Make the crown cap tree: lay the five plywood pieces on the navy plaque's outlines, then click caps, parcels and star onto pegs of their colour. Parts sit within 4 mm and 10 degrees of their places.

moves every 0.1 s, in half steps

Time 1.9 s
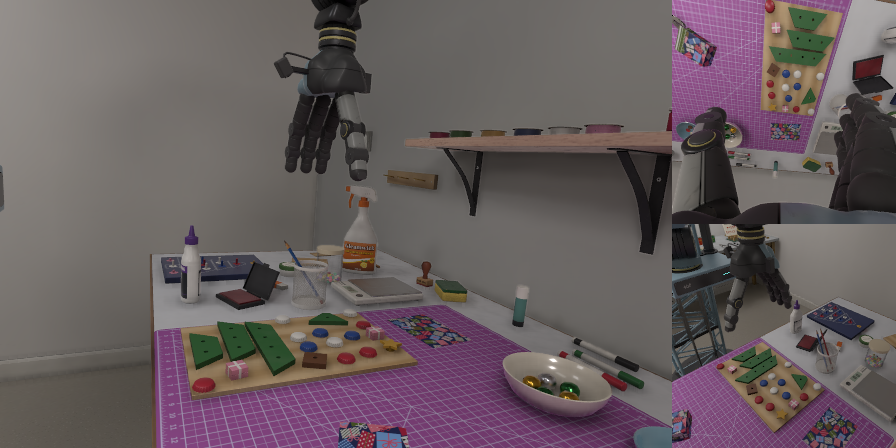C509 R497502425500600500452500588152t500408676i530590678m500590678r470590678e411374376

hold
Ri500503499r500503499
Ri500513494r500513494
Ri500521490r500521490
Ri500528482r500528482
Ri500521485r500521485
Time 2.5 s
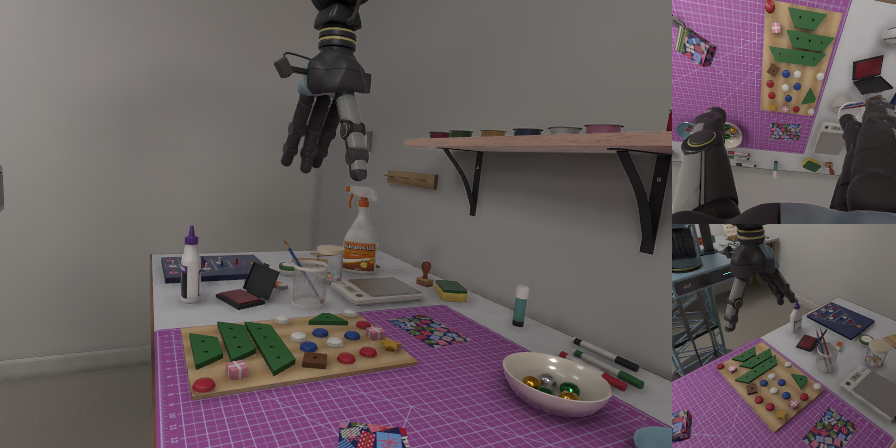C509 R497502425500600500452500588152t500408676i530611668m500590678r470611668e411374376

Ri500512490r500512490
hold
Ri500508494r500508494
Ri500507494r500507494
R500500500500502500500t500504500m500497500
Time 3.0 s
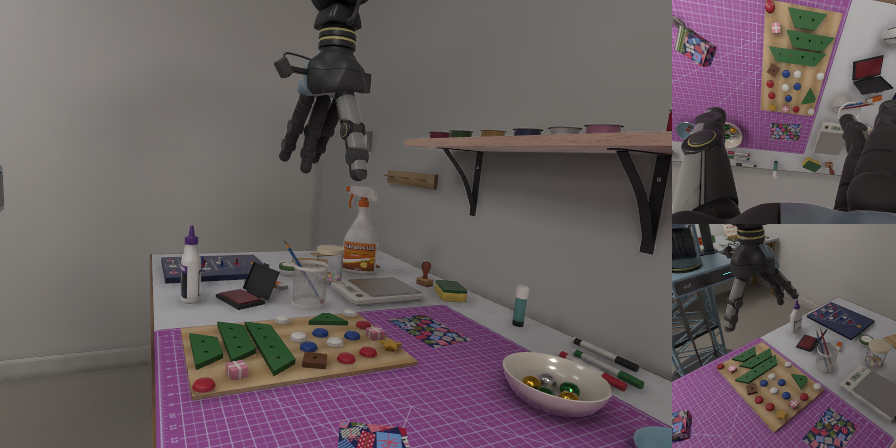C509 R497502425500600500452500588152t500407676i530623659m500590678r470623659e411374376

R497502499500504500500t500507500m500493500
R496504499500510500500t500510500m500490500
R494506500500514500500t500511500m500489500
R493508498500518500500t500510499m500489499
R492512496500522500500t500508499m500489499
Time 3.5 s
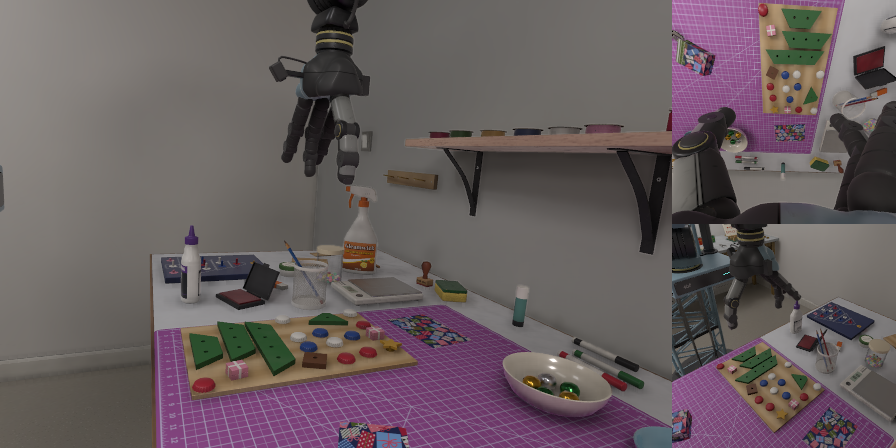C509 R496504425500600500462500592129t500422676i530625657m500574678r470625657e410374376

R492516496500526500500t500507499m500490499
R491518499500528500500t500506500m500490500
R487522500500530500500t500507500m500489500
R486528496500532500500t500507500m500488500
R486532496500534500500t500508500m500488500
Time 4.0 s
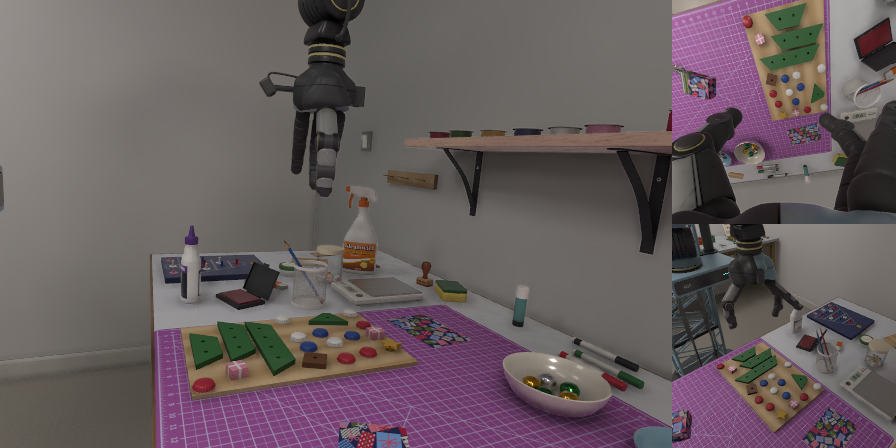C509 R493510424500600500487500599104t500431676i530625657m500558678r470625657e410374378

R487536498500536500500t500509500m500488500
R484538497500538500500t500509500m500488500
R484542497500538500500t500509500m500488500
R486544496500538500500t500509500m500488500
R486548496500538500500t500509500m500488500
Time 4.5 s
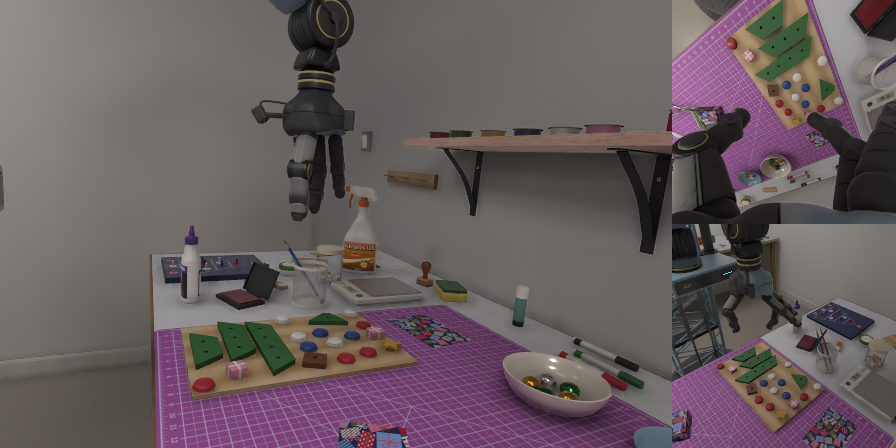C509 R490520424500600500520500598075t500442676i530625657m500541678r470625657e412375381

R484550497500538500500t500510500m500488500
R484552497500538500500t500509500m500488500
R487554498500538500500t500510500m500488500
R486556496500538500500t500511500m500496500
R484556497500536500500t500512500m500496500
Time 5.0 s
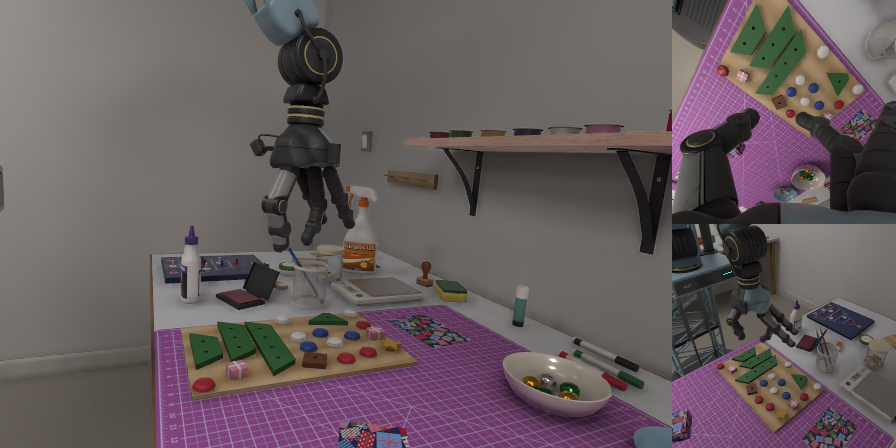C509 R486534423500600500551500586048t500456676i530625657m500527678r470625657e417378386

R484558497499536498500t500512500m500498500
R487558498499534498500t500512500
R488556496500532500500t500512500
R488554496500530500500t500503499m500495499
R489552497500530500500t500508498i500497502m500485496r500497502
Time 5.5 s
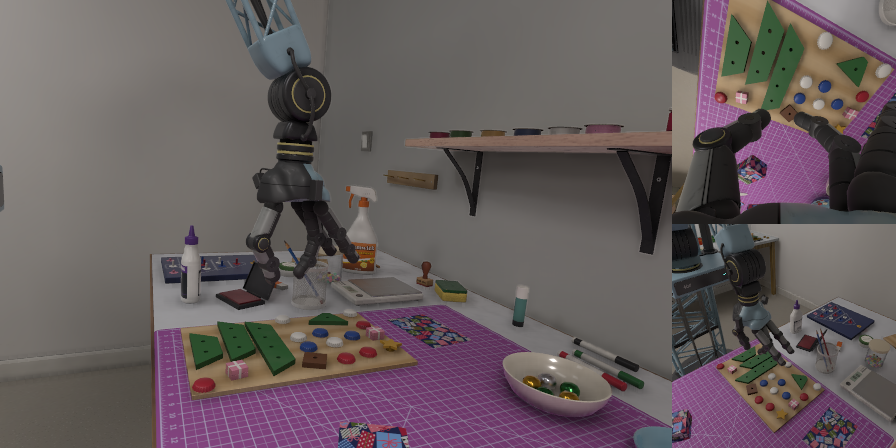C509 R483547422500600500572500570031t500469676i530625657m500524678r470625657e424383392

R489550499500526500500t500502500i500500499m500500501r500500499
R491548499500524500500t500502500i500501499m500501500r500501499
R491546497499522498500t500502501m500508502
R491542497499520498500
R491536499500518500500
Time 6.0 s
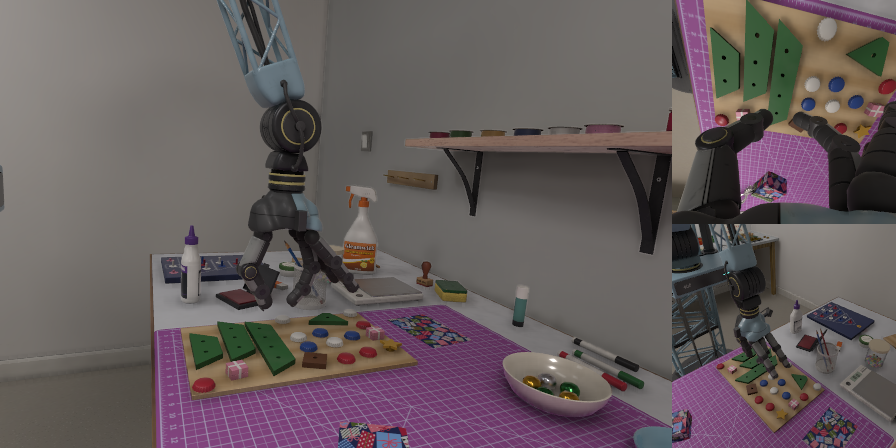C509 R480559422500600500586500552027t500473676i530625657m500523678r470625657e429388399

R495532497500516500500
R496526499500512500500
R496522499500510500500
R497516499
R497512499500504500500
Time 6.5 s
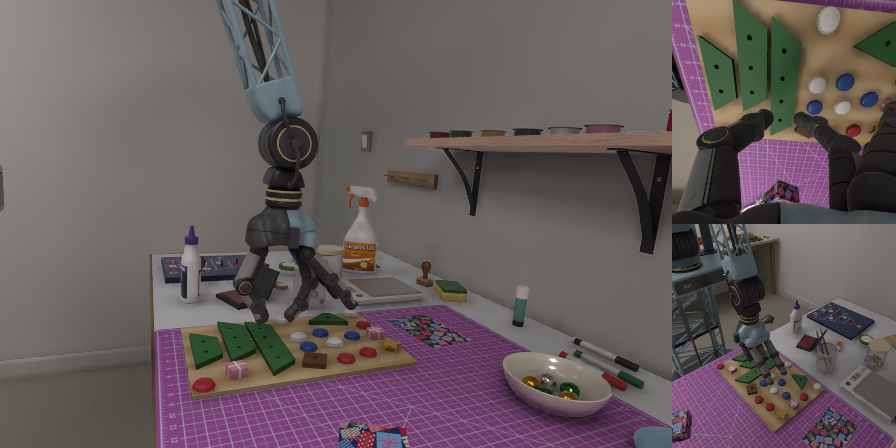C509 R480565422500600500590500544027t500473676i530625657m500524678r470625657e433392402

hold
hold
hold
hold
R500502500
R500508500
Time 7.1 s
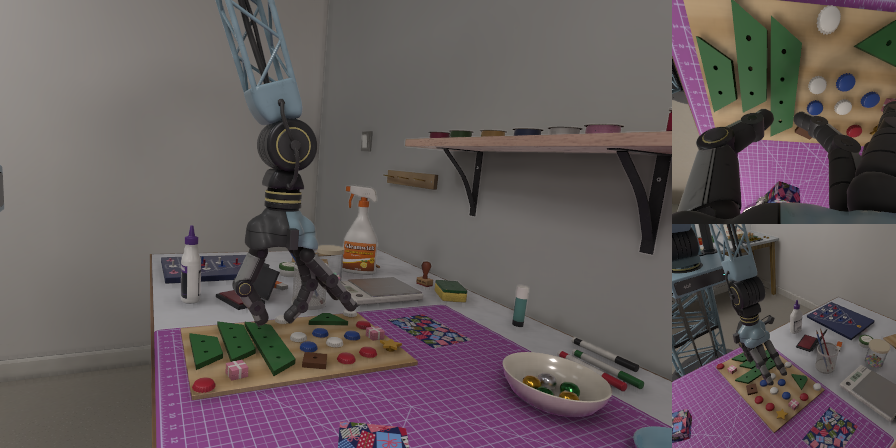C509 R479566422500600500590500543027t500473676i530625657m500524678r470625657e433393402

R501512502
R501512502
R499512503
R498512501500502500500
R500514500
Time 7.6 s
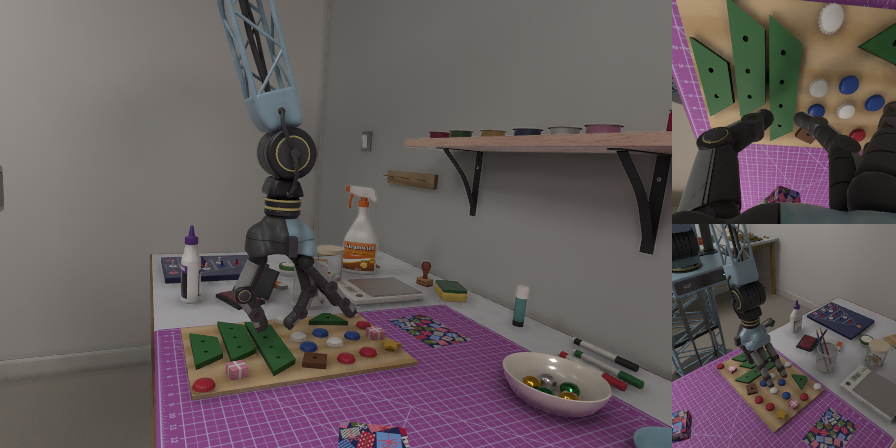C509 R479569422500600500590500543027t500473676i530625657m500524678r470625657e435395403

R500512500
R500512500
R500512500
R500512500
R500512500
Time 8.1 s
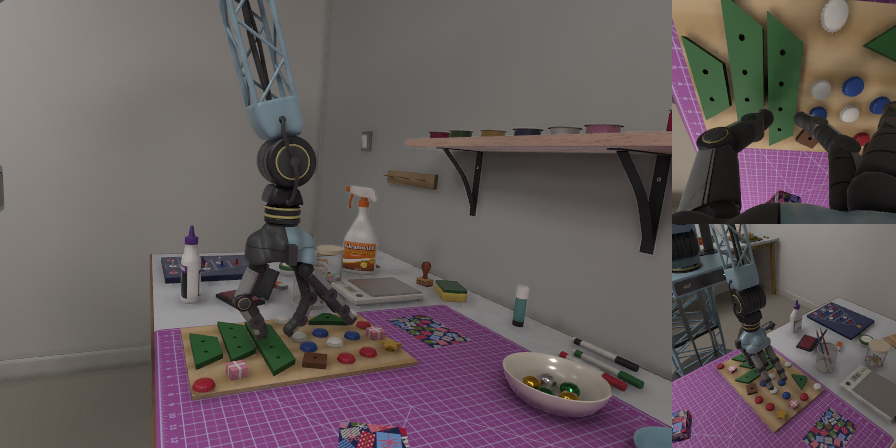C509 R479572422500600500591500542027t500473676i530625657m500524678r470625657e437397404

R500512500
R500512500
R500512500
R500512500
R500512500
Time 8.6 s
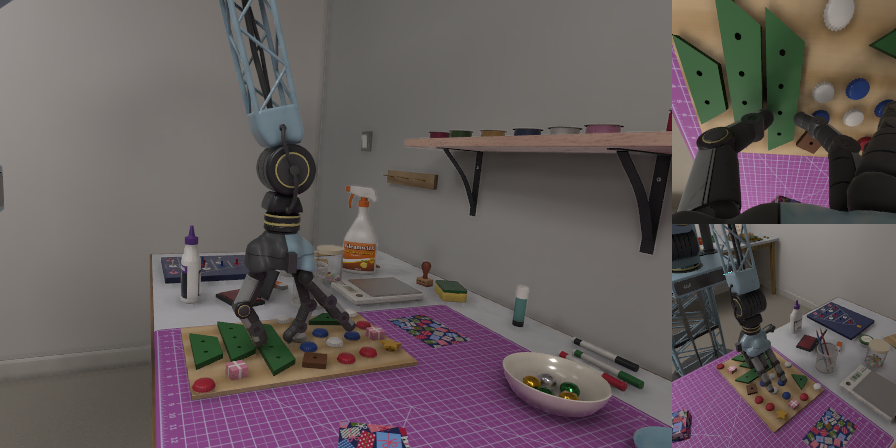C509 R479575422500600500591500542027t500473676i530625657m500524678r470625657e440399405

R500512500
R500512500
R500512500
R500498500
R500498500
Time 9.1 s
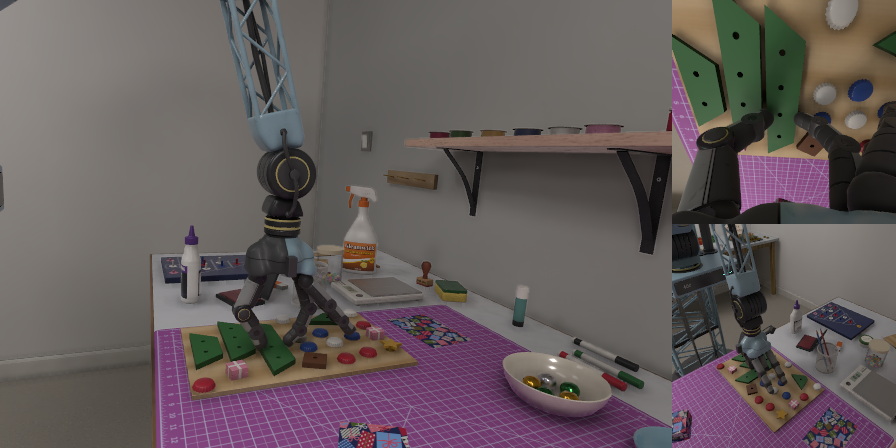C509 R479577422500600500591501542027t500474676i530625657m500524678r470625657e441400406

hold
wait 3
Rt500501500m500499500
Rt500505500m500496500
hold
Rt500505500m500496500
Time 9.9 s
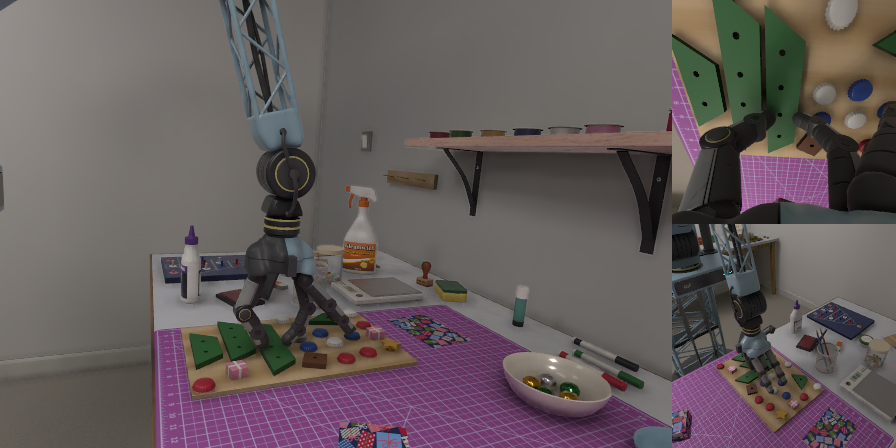C509 R479577422500600500591500542021t500477676i530625657m500521678r470625657e440400405

Rt500505500m500495500
Rt500502499m500498499
Rt500505498i500496503m500493497r500496503
Rt500509496i500493506m500487495r500493506
Rt500510496i500493506m500485494r500493506
R500494500i500492506r500492506
R500486500i500492506r500492506
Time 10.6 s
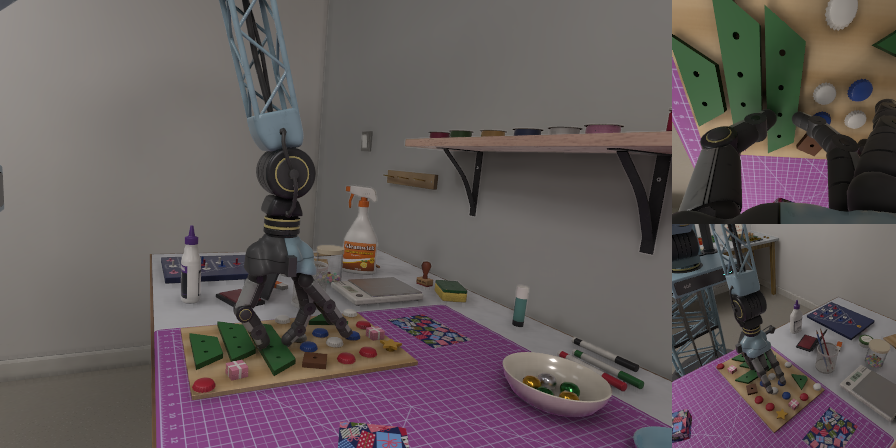C509 R479577422500600500591500542021t500477676i530619662m500521678r470619662e440400405

R497474505i500492506r500492506
R497464509i500492505r500492505
R496448518i500492505r500492505
R492436526i500492505r500492505
R485424539i500492505r500492505
